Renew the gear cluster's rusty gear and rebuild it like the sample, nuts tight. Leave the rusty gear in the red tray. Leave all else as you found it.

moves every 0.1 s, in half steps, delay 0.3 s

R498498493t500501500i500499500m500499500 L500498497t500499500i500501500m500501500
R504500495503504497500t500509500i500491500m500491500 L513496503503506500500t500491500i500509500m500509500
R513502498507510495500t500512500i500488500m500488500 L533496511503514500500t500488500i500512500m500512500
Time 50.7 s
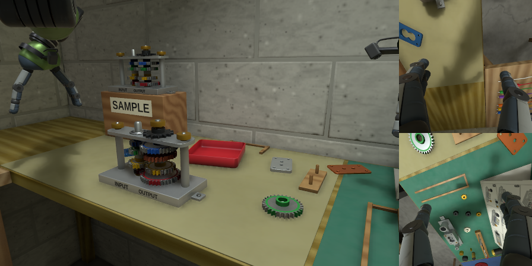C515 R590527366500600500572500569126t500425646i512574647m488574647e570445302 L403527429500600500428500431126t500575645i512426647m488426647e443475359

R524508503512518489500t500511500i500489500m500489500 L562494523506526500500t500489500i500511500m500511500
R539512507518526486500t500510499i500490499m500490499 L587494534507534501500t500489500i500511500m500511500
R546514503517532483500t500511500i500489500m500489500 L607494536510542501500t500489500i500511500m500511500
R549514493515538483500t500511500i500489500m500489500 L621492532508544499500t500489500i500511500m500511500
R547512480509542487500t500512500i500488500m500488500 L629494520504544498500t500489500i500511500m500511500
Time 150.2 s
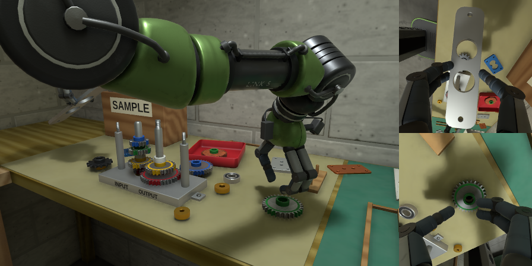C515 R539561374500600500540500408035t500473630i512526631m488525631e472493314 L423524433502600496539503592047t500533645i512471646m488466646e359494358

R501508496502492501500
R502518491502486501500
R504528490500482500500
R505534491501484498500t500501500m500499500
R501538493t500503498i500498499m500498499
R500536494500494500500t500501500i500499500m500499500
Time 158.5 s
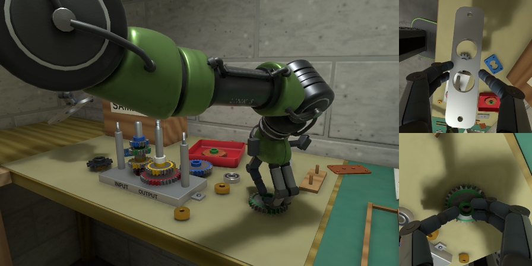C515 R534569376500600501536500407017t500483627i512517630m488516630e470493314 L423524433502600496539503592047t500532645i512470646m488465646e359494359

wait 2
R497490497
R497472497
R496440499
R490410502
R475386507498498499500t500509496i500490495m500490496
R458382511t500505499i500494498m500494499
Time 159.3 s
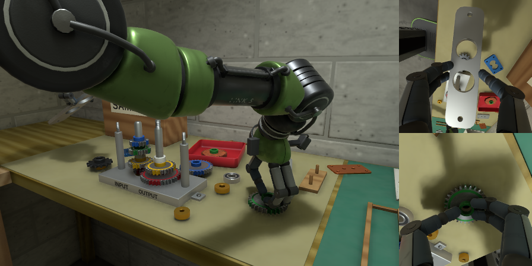C515 R533568376500600500536500407016t500484627i512517631m488517630e470494313 L423524433502600496539503592047t500532645i512470646m488465646e359494358

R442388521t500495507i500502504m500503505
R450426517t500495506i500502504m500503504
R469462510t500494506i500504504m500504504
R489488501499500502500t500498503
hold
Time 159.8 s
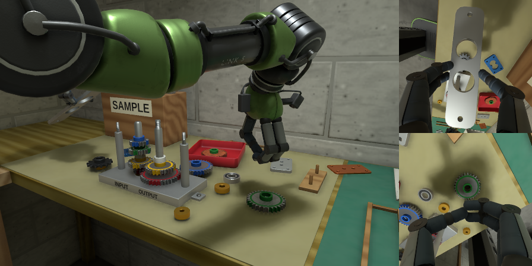C515 R527545379501600499537499407000t500492626i512507628m488507628e464494310 L423524433502600496539503592047t500532645i512470646m488465646e359494358

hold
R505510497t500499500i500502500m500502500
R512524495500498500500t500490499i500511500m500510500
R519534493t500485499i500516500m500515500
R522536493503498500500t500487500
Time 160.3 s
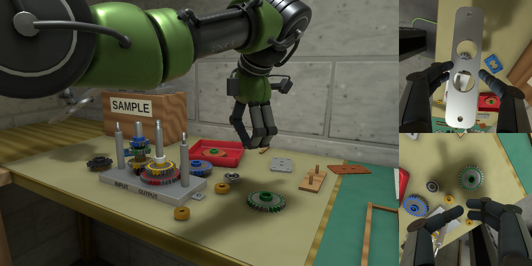C515 R524542380500600499537499407004t500488630i512509630m488510630e464494310 L423524433502600496539503592047t500532645i512470646m488465646e359494358

R525536493503498500500
R522538493m500504500
R522538493500498500500
R521538492500498500500
R517536493
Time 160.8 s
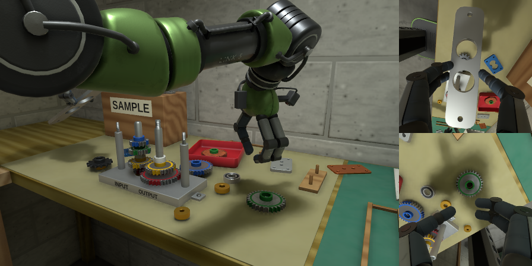C515 R528549379500600500538500408033t500474629i512525630m488524631e466494311 L423524433502600496539503592047t500532645i512470646m488465646e359494358

R511536496
R505530497
R501522498
R500516497
R498512499
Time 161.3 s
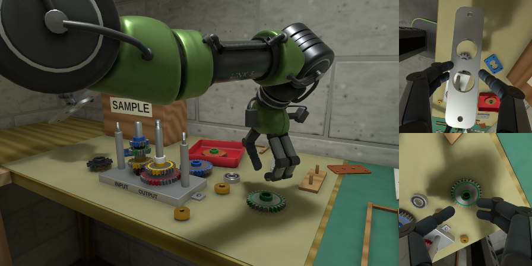C515 R532557378500600500540500408035t500474630i512526630m488526631e469494313 L423524433502600496539503592047t500532645i512470646m488465646e359494358

hold
R498504499
R498500499
hold
hold
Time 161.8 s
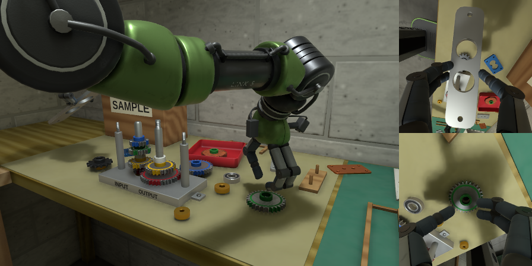C515 R533561378500600500539500408035t500474630i512526630m488526631e469494313 L423524433502600496539503592047t500532645i512470646m488465646e359494358

R498510499500504500500
R498522499501508498500
R498534499501510498500
R497538497500508500500
R498536499t500503499i500498500m500498500
R498530499t500501500
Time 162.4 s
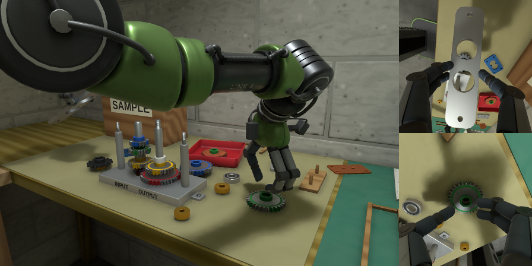C515 R533563378500600500537500407035t500474630i512526630m488526631e469494313 L423524433502600496539503592047t500532645i512470646m488465646e359494358

R498518499t500502499m500498499
Rt500499501m500499500
R500508497500502500500
Rt500502501i500496500m500496500
Rt500503501i500495500m500495500
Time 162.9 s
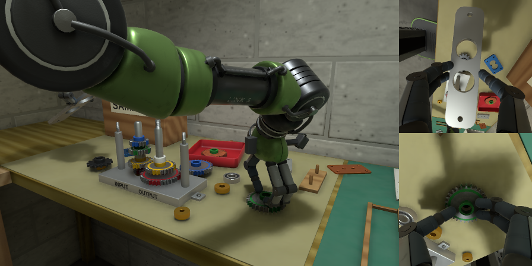C515 R533569378500600500535500406031t500476628i512524630m488524630e470493314 L423524433502600496539503592047t500532645i512470646m488465646e359494358

hold
Rt500503502i500496501m500496501
Rt500503502i500496501m500496501
Rt500503502i500495501m500496501
Rt500504501i500501500m500501500
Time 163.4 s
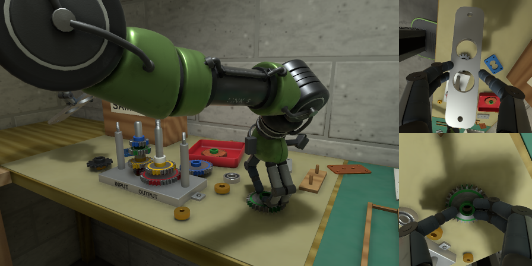C515 R533569378500600501534501406024t500479628i512520630m488519630e470493314 L423524434502600496539503592047t500532645i512470646m488465646e359494359

Rt500504501m500501500
Rt500499500i500499499m500499499
Rt500501500i500495499m500496499
Rt500502499i500493498m500494498
Rt500503499
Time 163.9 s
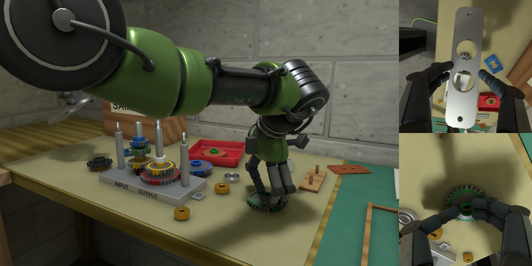C515 R533569378500600501534501406018t500483628i512518631m488518631e470494314 L423524433502600496539503592047t500532645i512470646m488465646e359494359

hold
R498508496490500496500
R498510496484500494500
R498510496484500494500
hold
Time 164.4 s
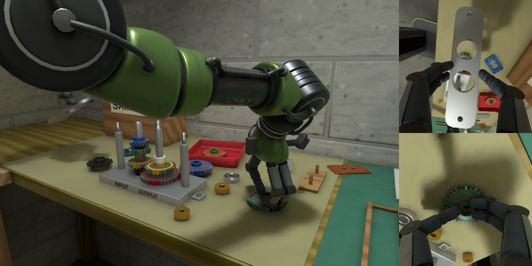C515 R533569378500600501534500406017t500483628i512517630m488517630e470494314 L423524433502600496539503592047t500532645i512470646m488465646e359494358

hold
hold
hold
R497510495496500499500t500505500i500492497m500492497
Rt500509497i500489495m500489495
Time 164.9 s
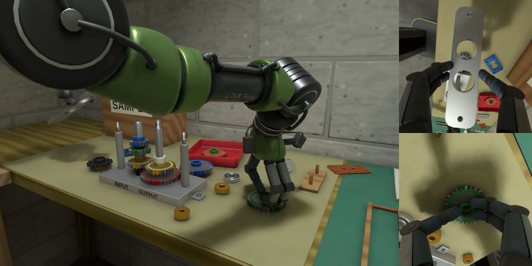C515 R533569378503600493534492406016t500484626i512517631m488517630e470493315 L423524433502600496539503592047t500532645i512470646m488465646e359494359

R497510495494500500500i500489494
Rm500489494
Ri500489494
hold
hold
R497502495504498501500
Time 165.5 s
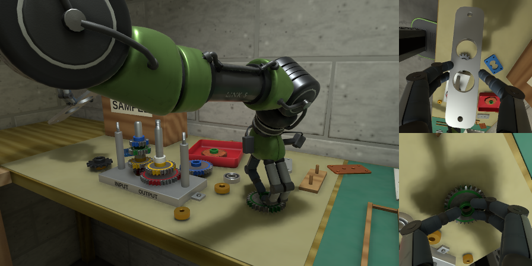C515 R533569378503600491533490406015t500485626i512516631m488516630e470493315 L423524433502600496539503592047t500532645i512470646m488465646e359494359

R497496495510498504500
R498488496514500505500
R498482496516500506500
R500482497
hold
hold
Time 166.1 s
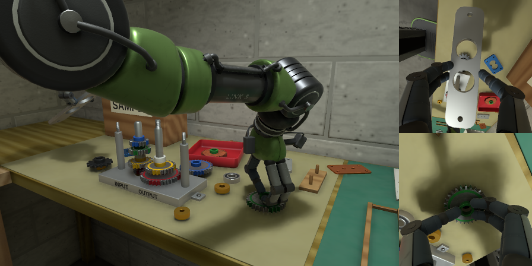C515 R533569378502600495534495406015t500484627i512516631m488516631e470494314 L423524434502600496539503592047t500532645i512470646m488465646e359494358

R498494499
hold
hold
hold
hold
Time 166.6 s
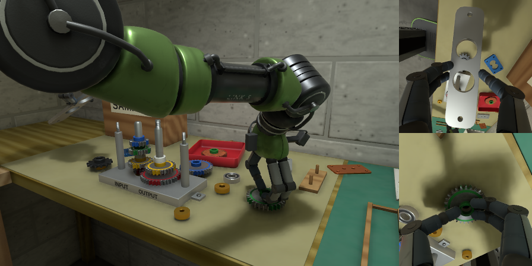C515 R533567378500600500534500406015t500484627i512516631m488516631e469494313 L423524433502600496539503592047t500532645i512470646m488465646e359494358

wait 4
R498482499
R497466500t500508497i500488493m500488493
R494438500
R490416502
R479394506498498499500
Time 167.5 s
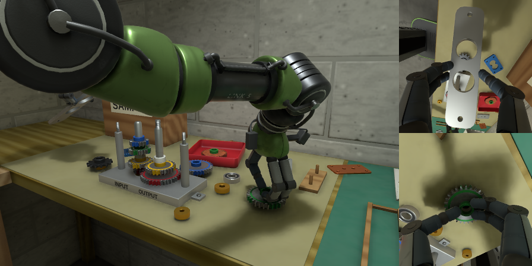C515 R533566378500600500534500406015t500484627i512516631m488516631e469494313 L423524433502600496539503592047t500532645i512470646m488465646e359494358

R464384511
R440386519497496497500
R421398526
R403416532497496497500
R392432535
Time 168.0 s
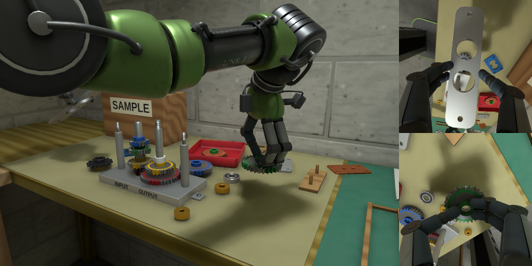C515 R529547379501600500535499406015t500483628i512516631m488516631e466494311 L423524433502600496539503592047t500532645i512470646m488465646e359494358

R383446539496496499500
R379456540
R378462542497496497500
R378464542
R378466542498496499500
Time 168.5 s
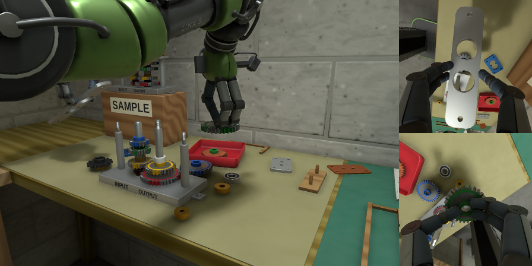C515 R505530387503600497538496407015t500483628i512516631m488516631e459495307 L423524433502600496539503592047t500532645i512470646m488465646e359494358

R386472538498496499500
R411494528
R442516518
R469522508
hold
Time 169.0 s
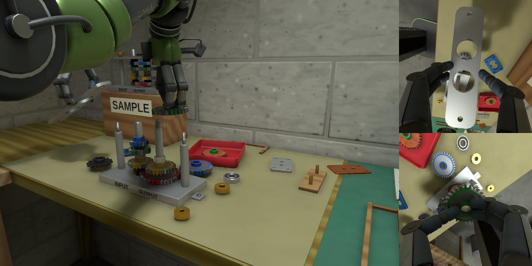C515 R483525396505600495540493408015t500483628i512516631m488516631e458495305 L423524433502600496539503592047t500532645i512470646m488465646e359494358

hold
R500498497500500500500
hold
hold
R501498498503500503500
R501498498507498504500
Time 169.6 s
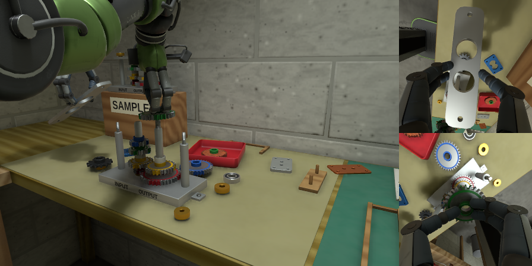C515 R478528397505600495540493409015t500483628i512516631m488516631e458495304 L423524433502600496539503592047t500532645i512470646m488465646e359494358

R501500498
R500504497
R500514497502500501500
R500524497
R500538497
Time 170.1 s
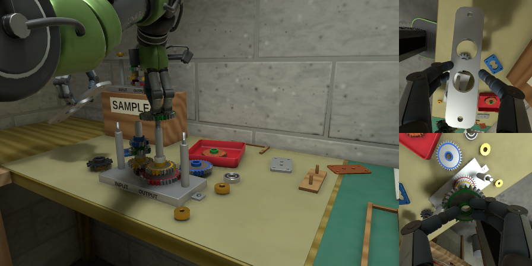C515 R478528398504600498541496409015t500483628i512516631m488516631e458494303 L423524433502600496539503592047t500532645i512470646m488465646e359494358

R500548497
R500552497
R500552497
R500548497
R500542497
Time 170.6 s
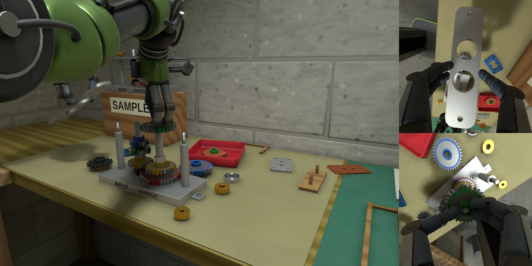C515 R478536398503600498541497409015t500483628i512515631m488516631e457494302 L423524434502600496539503592047t500532645i512470646m488465646e359494358

R500536497
R497532497
R498530499
R498526499
R500516497
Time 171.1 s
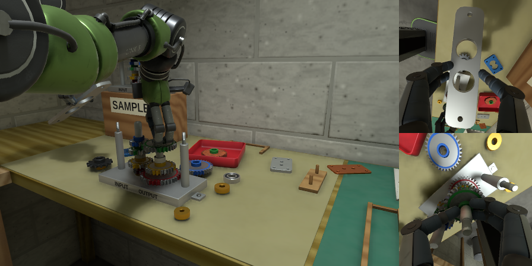C515 R478546398503600498541497409015t500483628i512515630m488515630e457494301 L423524434502600496539503592047t500532645i512470646m488465646e359494358

hold
R498500499
hold
hold
hold
R500500497t500505498i500495497m500494497
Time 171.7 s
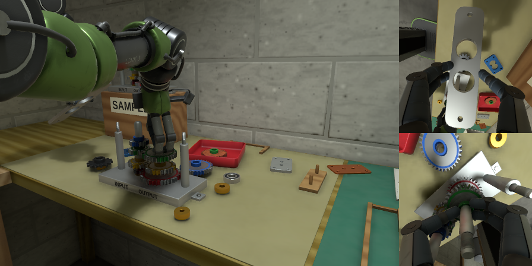C515 R478550397503600498541497409015t500483628i512515630m488515630e457494300 L423524433502600496539503592047t500532645i512470646m488465646e359494358

Rt500500499i500499500m500499500
Rt500499500i500501500m500502500
Rt500497500i500503500m500503500
Rt500496500i500505500m500505500
Rt500493500i500509500m500508500
Rt500492501i500507500
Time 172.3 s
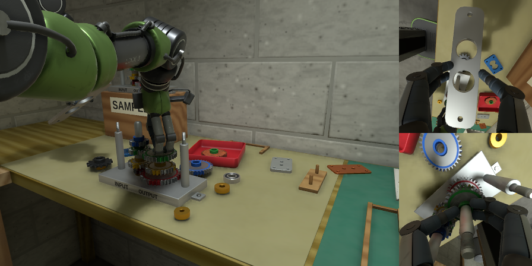C515 R478550397503600498541497409018t500481628i512516630m488517631e457494300 L423524433502600496539503592047t500532645i512470646m488465646e359494358

R498500499t500492501
hold
Rt500495501
R498490499
R498470499t500498502
